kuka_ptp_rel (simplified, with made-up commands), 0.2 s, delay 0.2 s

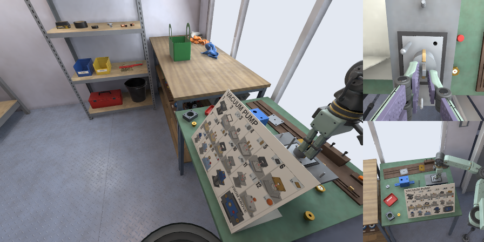R joints 102 106 -78 94 -73 100 159, 534 -408 199, 0 0 -100, 27 -96 0, 12. Torso joints 608. Base. Head 0 42. Camera 240 0 585, 74 0 -67, 0 -100 0

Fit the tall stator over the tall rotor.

PTP_REL {A1 -0.19, A2 0.91, A3 0.77, A4 -0.91, A5 0.85, A6 0.91, A7 -0.30}
GRIP(13.0)
